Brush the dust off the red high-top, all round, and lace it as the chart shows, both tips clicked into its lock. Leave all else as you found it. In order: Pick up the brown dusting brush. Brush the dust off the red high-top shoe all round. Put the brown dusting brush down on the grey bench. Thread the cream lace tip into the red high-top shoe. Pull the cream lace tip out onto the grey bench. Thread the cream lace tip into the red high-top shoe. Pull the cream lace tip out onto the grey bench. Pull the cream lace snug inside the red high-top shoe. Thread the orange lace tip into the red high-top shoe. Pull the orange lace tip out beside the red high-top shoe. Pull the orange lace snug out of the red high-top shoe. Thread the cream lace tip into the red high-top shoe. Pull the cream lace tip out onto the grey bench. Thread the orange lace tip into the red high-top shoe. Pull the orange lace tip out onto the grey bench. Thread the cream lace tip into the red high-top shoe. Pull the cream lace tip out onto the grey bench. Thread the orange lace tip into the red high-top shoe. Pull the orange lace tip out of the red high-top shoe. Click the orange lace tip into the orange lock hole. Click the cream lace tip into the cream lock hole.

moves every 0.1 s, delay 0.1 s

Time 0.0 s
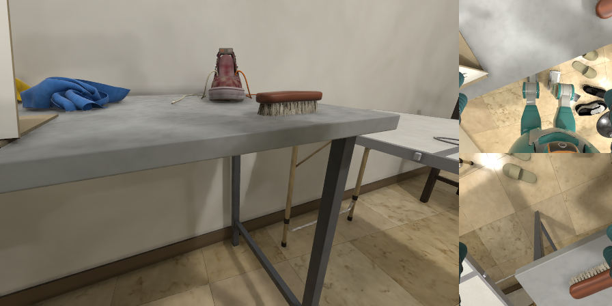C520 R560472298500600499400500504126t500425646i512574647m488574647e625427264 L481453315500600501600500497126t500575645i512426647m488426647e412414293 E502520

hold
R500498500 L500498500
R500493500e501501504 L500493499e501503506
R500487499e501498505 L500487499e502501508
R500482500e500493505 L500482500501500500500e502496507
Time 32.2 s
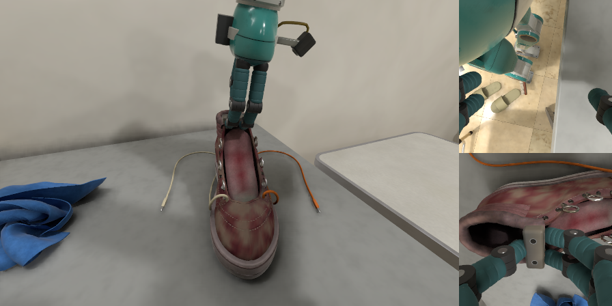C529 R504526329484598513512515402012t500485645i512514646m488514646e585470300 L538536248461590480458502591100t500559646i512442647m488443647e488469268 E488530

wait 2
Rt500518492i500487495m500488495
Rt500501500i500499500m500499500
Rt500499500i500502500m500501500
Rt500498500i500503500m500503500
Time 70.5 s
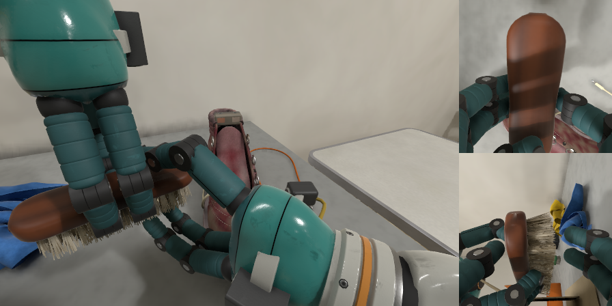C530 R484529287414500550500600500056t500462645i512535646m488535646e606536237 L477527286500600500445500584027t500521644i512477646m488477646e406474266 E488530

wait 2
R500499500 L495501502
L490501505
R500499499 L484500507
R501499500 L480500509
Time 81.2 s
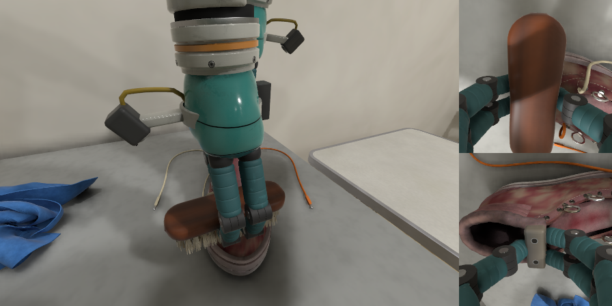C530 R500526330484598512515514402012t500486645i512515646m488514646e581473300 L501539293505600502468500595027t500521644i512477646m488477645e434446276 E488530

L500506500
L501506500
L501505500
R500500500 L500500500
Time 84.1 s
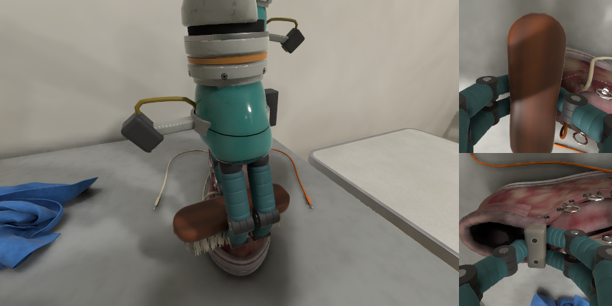C530 R501525330485598511515514402012t500486645i512515646m488515646e581472301 L504540294505600502468500595027t500522644i512478646m488478645e435449277 E488530

Rt500531482m500475488 L515500505
L501501500
L488502496
L481502494
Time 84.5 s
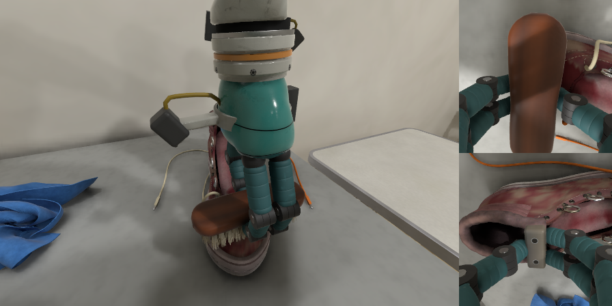C530 R500525330484598511515514402012t500486645i512515646m488514646e581472300 L507540295505600502468500595027t500522644i512478646m488478645e439450277 E488530

L482502494
L490502496
L497501499
hold
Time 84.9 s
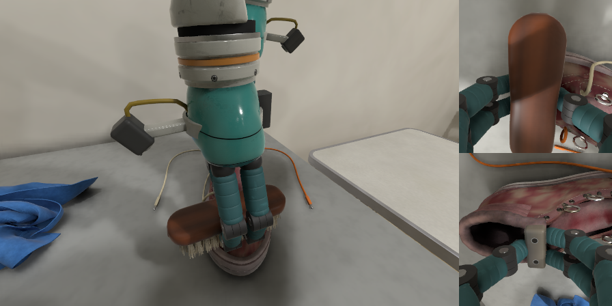C530 R500525330484598511515514402012t500486645i512515646m488514646e581472300 L502541293505600502468500595027t500522644i512478646m488478645e433450276 E488530

hold
L496501497501500496500
L493502493503500490500
L488503488505500483500
L486504485507500479500
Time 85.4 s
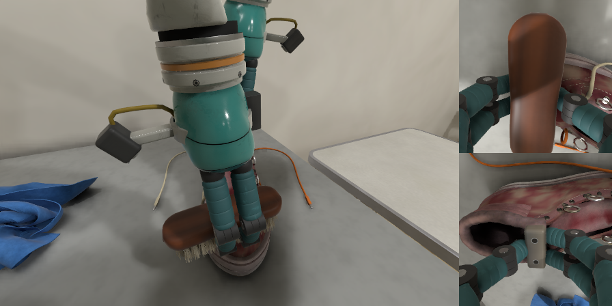C530 R500525330484598511515514402012t500486645i512515646m488514646e581472300 L500541292512599504468500595027t500522644i512478646m488478645e427450275 E488530

L487505485507500479500
L490506486506500482500e458516480
L496506492503500488500
L500505497501500494500
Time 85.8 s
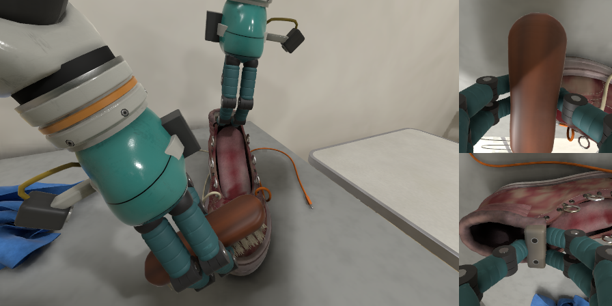C530 R501525330485598511515514402012t500486645i512515646m488514646e581472300 L496543287537592513468500595027t500522644i512478646m488478645e407456267 E488530

L502504500
hold
L500500500
hold
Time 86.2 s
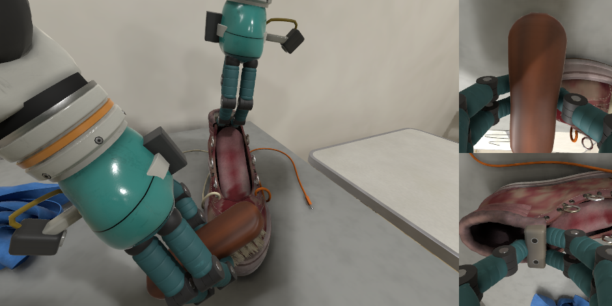C530 R500526330484598511515514402012t500486645i512515646m488514646e581472300 L496545285544588514468501595027t500522644i512478646m488478645e404459266 E488530

L500500500
L501502501
L502504501
L502505501
L503505501
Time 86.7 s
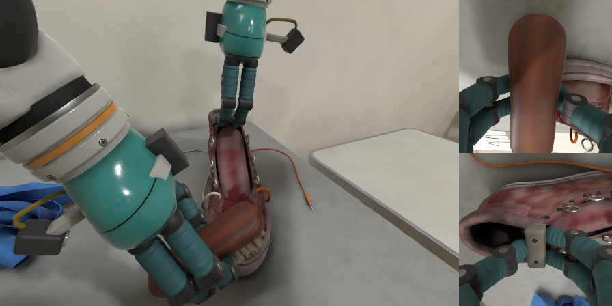C530 R500526330484598511515514402012t500486645i512515646m488514646e581472300 L496545285544589514468501595027t500522644i512478646m488478645e405459266 E488530

L503506501
L499499500
hold
hold
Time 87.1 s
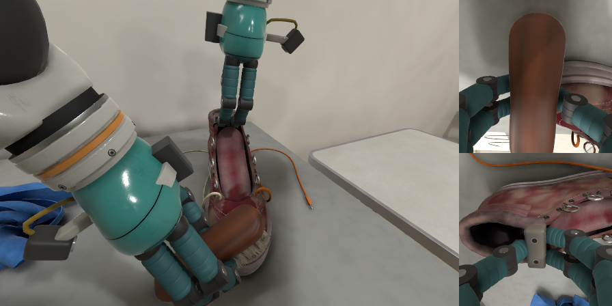C530 R501526330485598512515514402012t500486645i512515646m488514646e581473300 L496546286544588515468500595027t500522644i512478646m488478645e405460267 E488530

hold
Lm500525490
hold
L504498501
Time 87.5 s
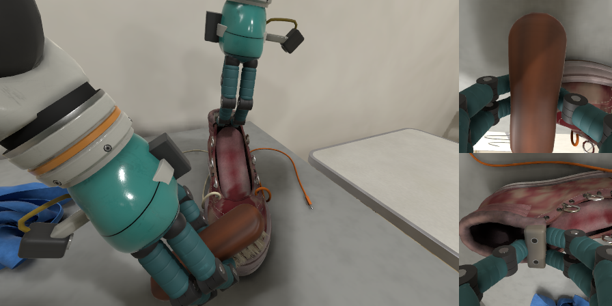C530 R500526330484598511515514402012t500486645i512515646m488515646e581472300 L496546285544589514468501595027t500522644i512478646m488478645e405460267 E488530

L511495504
L516492506
L517492506
hold
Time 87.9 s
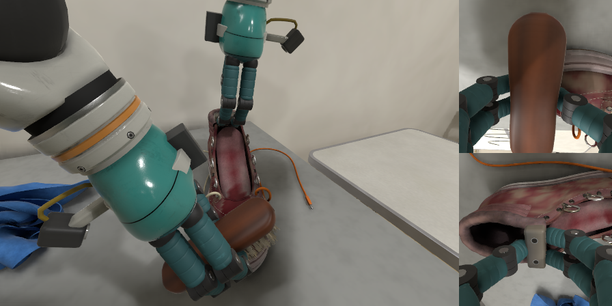C530 R500526330485598511515514402012t500486645i512515646m488515646e581472300 L499545287544589514468501595027t500522644i512478646m488478645e408459268 E488530

L497503500
R500500500 L487508497
L483511495
hold
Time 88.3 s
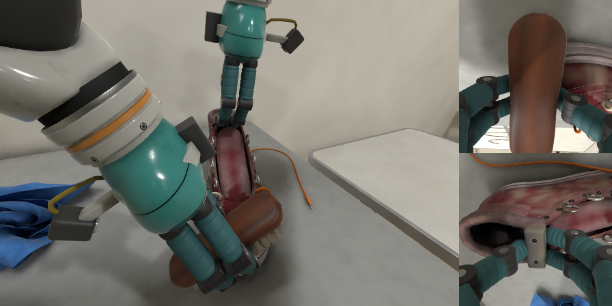C530 R500526330484598511515514402012t500486645i512515646m488515646e581472300 L500544287544588515468500595027t500522644i512478646m488478645e408459268 E488530

L503500501
L513494504
L517491507
hold
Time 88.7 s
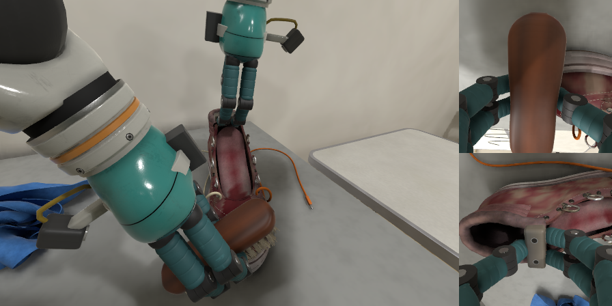C530 R501526330485598511515514402012t500486645i512515646m488515646e581472300 L500544287544589514468501595027t500522644i512478646m488478645e408460268 E488530

L497503500
L487508496
L483511494
hold
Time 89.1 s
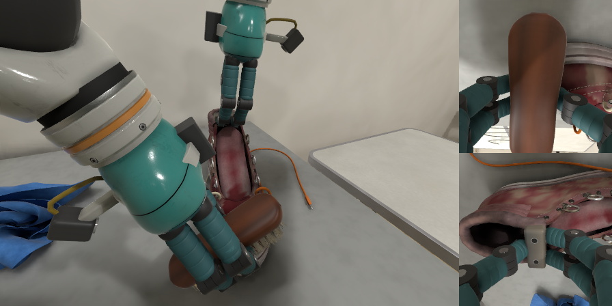C530 R500526330484598511515514402012t500486645i512515646m488515646e581472300 L500544287544589515468500595027t500522644i512478646m488478645e408459268 E488530

L503499501
L513493505
L518491507
hold
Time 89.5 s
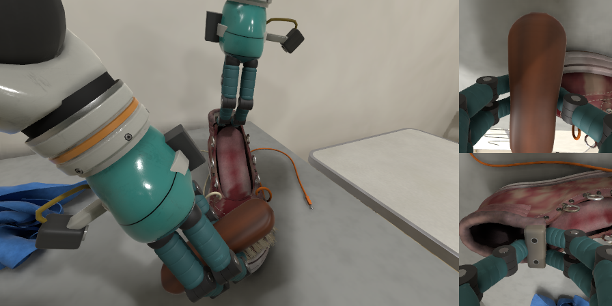C530 R501526330485598511515514402012t500486645i512515646m488515646e581472300 L500544287544589514468501595027t500522644i512478646m488478645e408460268 E488530

L498502500
L487508496
L483511494
L487508496
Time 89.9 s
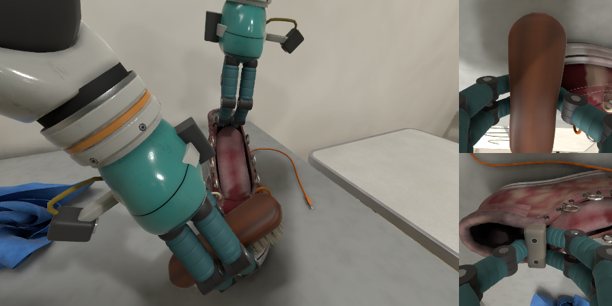C530 R500526330484598511515514402012t500486645i512515646m488515646e581472300 L500544287544589514468501595027t500522644i512478646m488478645e408460268 E488530

L493504498
hold
L500501500
hold
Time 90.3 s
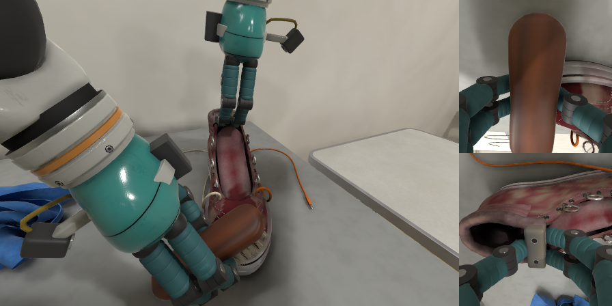C530 R500526330484598511515514402012t500486645i512515646m488515646e581472300 L496546286544588515468500595027t500522644i512478646m488478645e405461266 E488530

Le504493502
Le511480505
Le517471507
Le520470507
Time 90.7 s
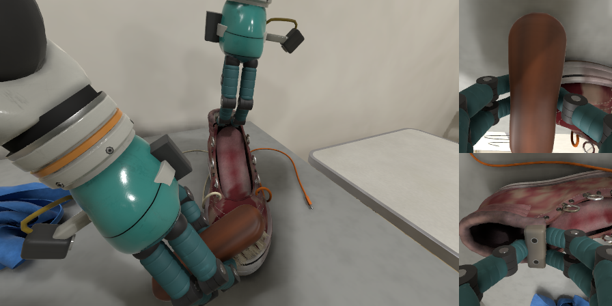C530 R500526330485598511515514402012t500486645i512515646m488515646e581472300 L496546286544588515468500595027t500522644i512478646m488478645e407457267 E488530

Le522472506
Le523473505
Le519479503
hold
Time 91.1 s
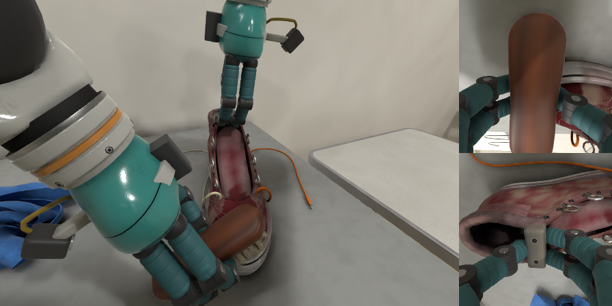C530 R500526330485598511515514402012t500486645i512515646m488515646e581472300 L497546286545588515468501595027t500522644i512478646m488478645e415445270 E488530

hold
hold
hold
R500503500 L492498498
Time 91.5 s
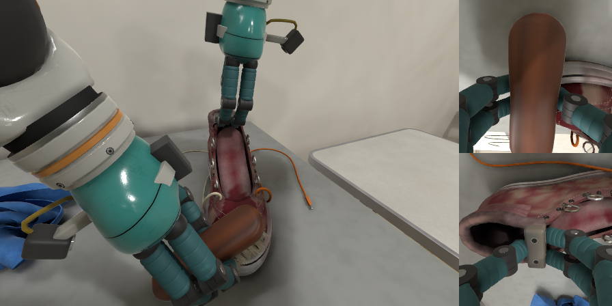C530 R500526330485598511515514402012t500486645i512515646m488515646e581473300 L497546286544588514468501595027t500522644i512478646m488478645e417443270 E488530

R500505500 L483497496500500501500
L474497499499500504500
L469499503498501507500e512467494
L473500508498501508500
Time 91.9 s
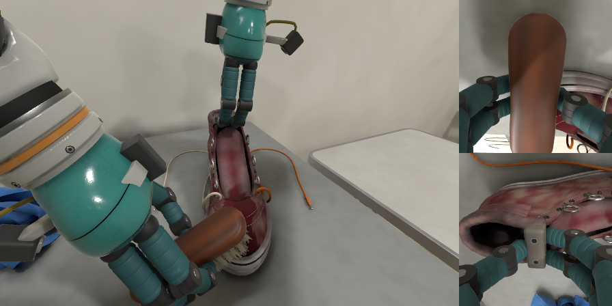C530 R500526330484598512515514402012t500486645i512515646m488514646e581473300 L490546285542590514468500595027t500522644i512478646m488478645e415439268 E488530

L479502511497501508500e541467501
L481503514498501508500e535478502
L486503514498501508500e514494502
L494506509498501506500e501507504
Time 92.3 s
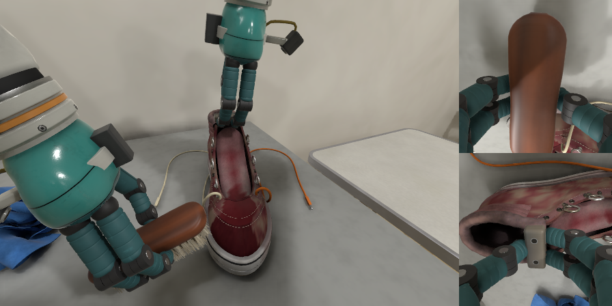C530 R500526330484598512515514402012t500486645i512515646m488514646e581473300 L479546289532594511470499595027t500522644i512478646m488478645e428426267 E488530

L501506506498501504500e500510505
L505504504e502507504
L506503502e502506503
Le501502501
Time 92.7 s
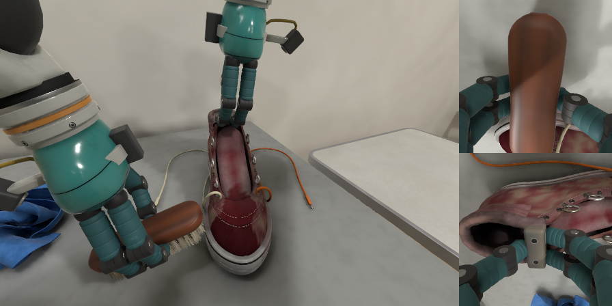C530 R500526330484598512515514402012t500486645i512515646m488514646e581473300 L479548292526596508471500596027t500522644i512478646m488478645e428429269 E488530

hold
hold
Ri500475488m500474487
L502500501
L504500501e498503501
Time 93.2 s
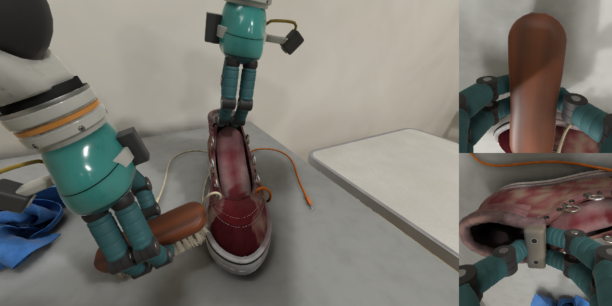C530 R500526330484598512515514402012t500486645i512515646m488514646e581473300 L479549292526596508471500596027t500522644i512478646m488478645e428430269 E488530

L505500502e496505501
L505500502e496505501
L506499502e497505501
L506499502e497505501
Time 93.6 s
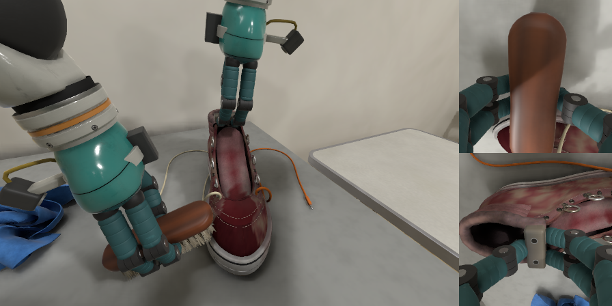C530 R500526330484598512515514402012t500486645i512515646m488514645e581473300 L481549293525596508471500596027t500522644i512478646m488478645e427432270 E488530

R500500500 L499500500e501498499
hold
hold
L500500500
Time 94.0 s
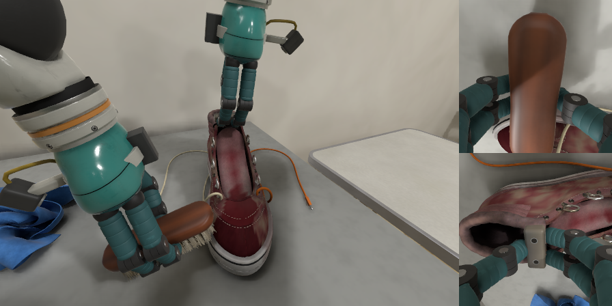C530 R500526330484598511515514402012t500486645i512515646m488515646e581473300 L481549293526596508471500596027t500522644i512478646m488478645e427432270 E488530

hold
hold
L499500505500502500500
L496499514500504500500
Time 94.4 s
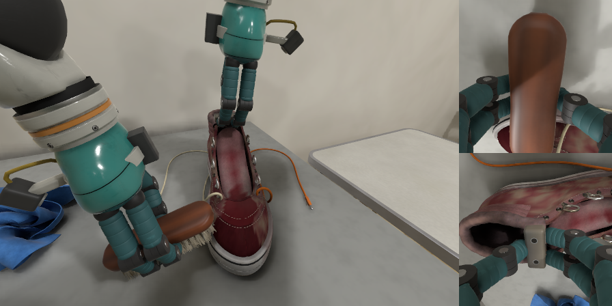C530 R500526330484598511515514402012t500486645i512515646m488515646e581473300 L481549293526596508471500596027t500522644i512478646m488478645e427432270 E488530

L495499521500506500500
L496499524500507499500
L498500524500506499500
L499500525500505498500
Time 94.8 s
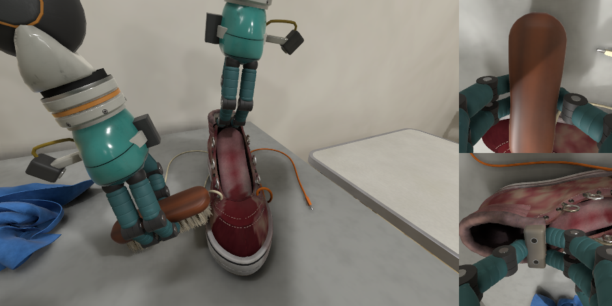C530 R500526330485598511515514402012t500486645i512515646m488514646e581473300 L479549302527596506479500598027t500522644i512478646m488478645e419440270 E488530

L499500525501503497500
L499499527501502496500
L499499526501501496500
L500500526501500496500
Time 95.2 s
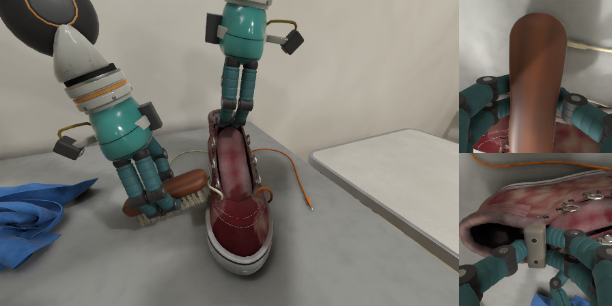C530 R501526330485598512515514402012t500486645i512515646m488514646e581473300 L478548312531595504485501599027t500522644i512478646m488478645e414449270 E488530

L500500525502500496500
L500499526502499497500
L500499526501499498500
L498500525
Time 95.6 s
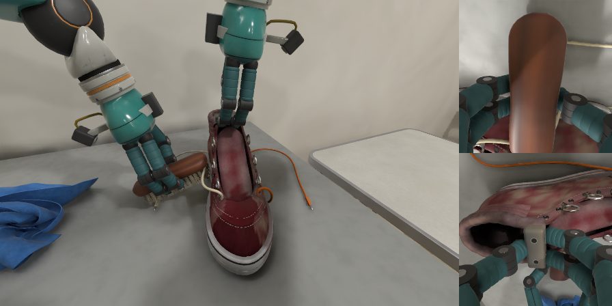C530 R501526330485598511515514402012t500486645i512515646m488515646e581473300 L477548323536593506485500599027t500522644i512478646m488478645e413456270 E488530

L497500526
L497500526
L497500526
L497500526500500499500
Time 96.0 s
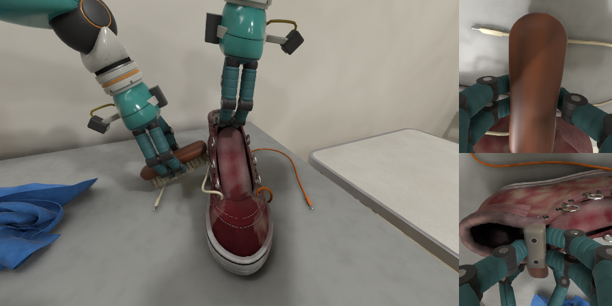C530 R500526330485598511515514402012t500486645i512515646m488514646e581473300 L476548334536593506485500599027t500522644i512478646m488478645e417463272 E488530

L498500525500502499500
L498500524501503500500
L500499526501503500500
L501500526
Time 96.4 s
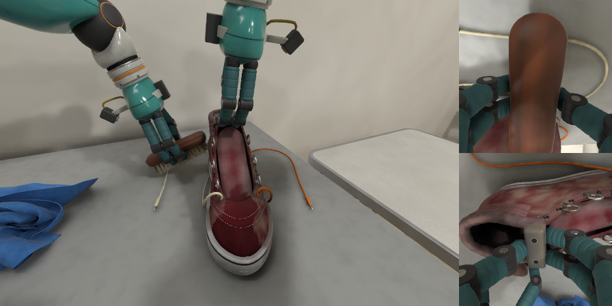C530 R501526330485598511515514402012t500486645i512515646m488514646e581473300 L474548344537593504488500599027t500522644i512478646m488478645e425470275 E488530

L501501514
L500501494
L500500480501498501500
L502500474500497501500
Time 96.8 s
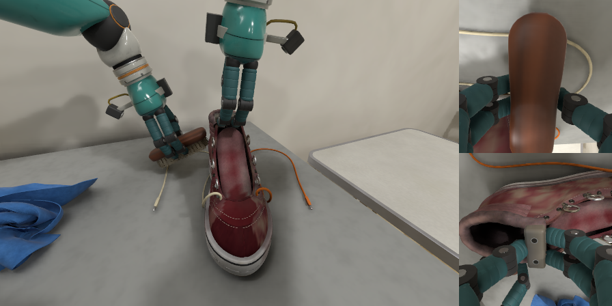C530 R501526330485598511515514402012t500486645i512515646m488514646e581473300 L474548347537593504488500599027t500522644i512478646m488478645e432474276 E488530

L504499474500497500500
L505499475
L505499474500499500500
L505500474
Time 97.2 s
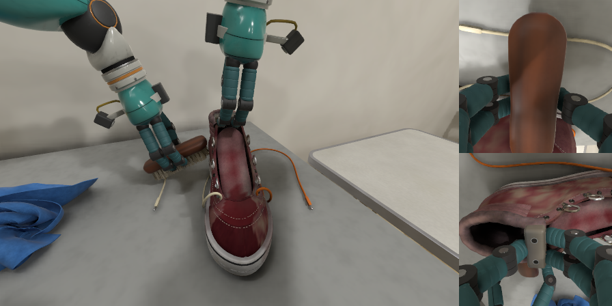C530 R501526330485598511515514402012t500486645i512515646m488514646e581473300 L476548336536593506485499599027t500522644i512478646m488478645e419467273 E488530

L505500474
L504500474
L503500475499500501500
L504501474
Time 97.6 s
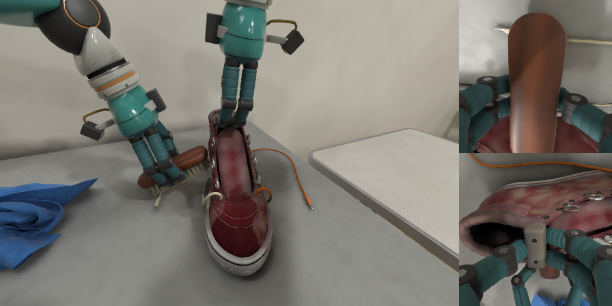C530 R501526330485598511515514402012t500486645i512515646m488514646e581473300 L477548325536593507484499599027t500522645i512478646m488478645e412463270 E488530

L504501475499501502500
L504502474499501504500t500469485m500524491
L504501475499501504500
L504501475499500504500
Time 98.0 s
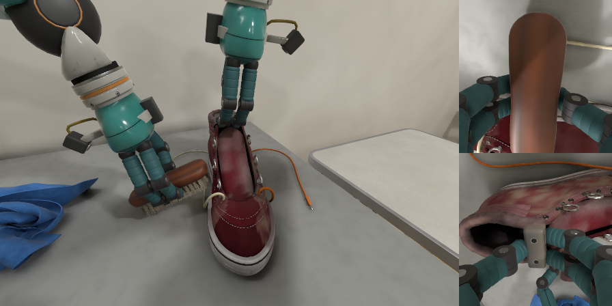C530 R501526330485598511515514402012t500486645i512515646m488515646e581473300 L478548314532594506484499599027t500522645i512478646m488478645e409459269 E488530

L503501476499498504500
L503501476499497504500
L504501477499496503500
L505502477499495502500
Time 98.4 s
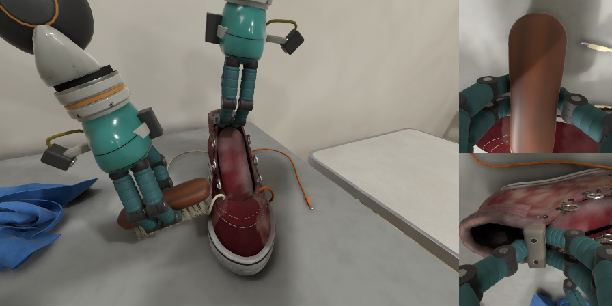C530 R501526330485598511515514402012t500486645i512515646m488515646e581473300 L479549304527596506481500598027t500522645i512478646m488478645e409454268 E488530

L506501477500494501500
L507502476500494500500
L507501483500495500500
L504501492
